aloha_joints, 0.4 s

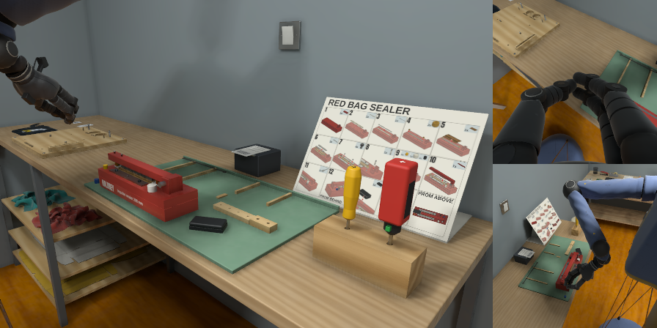R joints 84 -12 -120 129 -80 -70 -78, 430 260 220, 53 51 -68, 69 -72 0, 0, tips 0 -8 176, 15 6 178, -15 6 178. Torso joints 899. Camera 261 -917 406, 54 79 -30, 82 -57 0
[1.471, -0.202, -2.095, 2.254, -1.393, -1.214, -1.365, 0.00, 0.000, -0.008, 0.176, 0.015, 0.006, 0.178, -0.015, 0.006, 0.178, 0.899]

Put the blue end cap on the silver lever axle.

[1.549, -0.239, -2.142, 2.254, -1.446, -1.137, -1.244, 0.00, 0.000, -0.007, 0.175, 0.015, 0.004, 0.178, -0.015, 0.005, 0.177, 0.899]
